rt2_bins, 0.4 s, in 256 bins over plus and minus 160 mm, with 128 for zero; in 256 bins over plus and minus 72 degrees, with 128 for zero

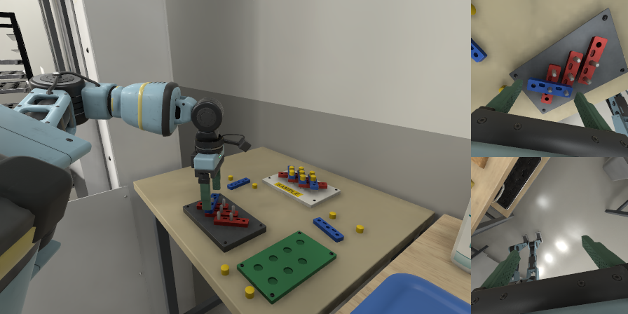R 415 -379 296, 0 0 -100, 0 -100 0, 110. L 256 589 56, -1 0 -100, -17 -99 0, 92. Base. Camera 317 -4 388, 0 93 -36, 100 -1 -2

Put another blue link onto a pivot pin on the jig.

0 128 128 128 128 128 128 0 152 181 137 128 128 92 33 128 128 128
